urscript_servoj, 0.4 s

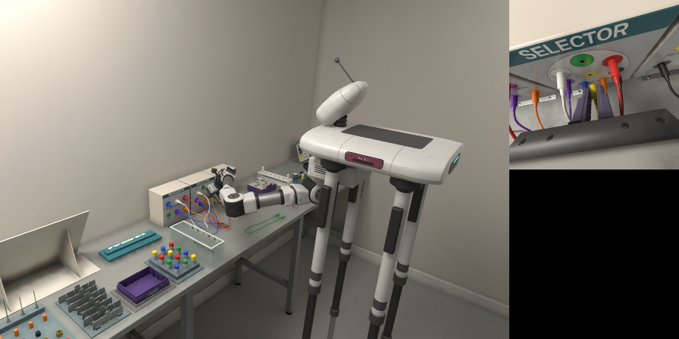R joints -54 80 92 104 132 66 124, 875 9 100, 64 -1 -77, -2 -100 0, 12. Torso joints 675. Base. Camera -394 1360 966, 54 -76 -35, -80 -60 6
servoj([-0.9427, 1.4009, 1.5989, 1.8222, 2.2998, 1.1582, 2.1670])
rq_move(228)
set_torso([0.675])
set_base([0.000, 0.000, 0.0000])

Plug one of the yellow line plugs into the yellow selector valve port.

servoj([-0.9276, 1.4060, 1.5937, 1.7877, 2.2873, 1.1459, 2.1841])
rq_move(255)
